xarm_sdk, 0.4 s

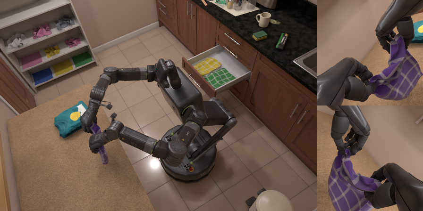R 611 -6 1092, 16 8 -98, 87 45 18, 1, tips 17 42 122, 21 58 126, 5 57 125, -13 53 122, -27 54 110. L 611 118 1102, 15 -8 -99, -88 44 -17, 0, tips 17 -44 122, 21 -59 126, 4 -55 124, -12 -51 122, -28 -53 109. Base. Camera 494 859 2229, -20 -57 -80, -88 46 -11
right.set_servo_cartesian([610.6, -6.3, 1092.2, 169.8, 0.0, 117.2])
right.set_gripper_position(8)
right.move_thumb(17.2, 41.9, 122.0)
right.move_index(21.2, 58.2, 125.5)
right.move_middle(4.5, 57.4, 124.8)
right.move_ring(-12.9, 52.9, 122.1)
right.move_little(-27.1, 54.4, 109.5)
left.set_servo_cartesian([611.1, 117.7, 1101.9, -170.2, -0.1, -116.8])
left.set_gripper_position(0)
left.move_thumb(16.8, -43.6, 122.4)
left.move_index(21.3, -58.6, 125.6)
left.move_middle(4.2, -54.7, 124.3)
left.move_ring(-12.5, -51.4, 121.6)
left.move_little(-27.7, -53.5, 109.3)
base.move(0.0, 0.0, 0.0)

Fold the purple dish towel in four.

right.set_servo_cartesian([613.9, -6.2, 1093.7, 169.5, 0.1, 117.3])
right.set_gripper_position(0)
right.move_thumb(17.0, 55.7, 116.1)
right.move_index(20.2, 47.2, 121.1)
right.move_middle(4.7, 52.7, 122.7)
right.move_ring(-12.8, 52.6, 122.1)
right.move_little(-27.2, 54.8, 109.5)
left.set_servo_cartesian([614.5, 117.7, 1103.4, -169.7, -0.1, -116.8])
left.move_thumb(17.7, -58.0, 116.2)
left.move_index(20.4, -47.0, 121.5)
left.move_middle(4.4, -50.7, 122.4)
left.move_ring(-12.5, -51.3, 121.6)
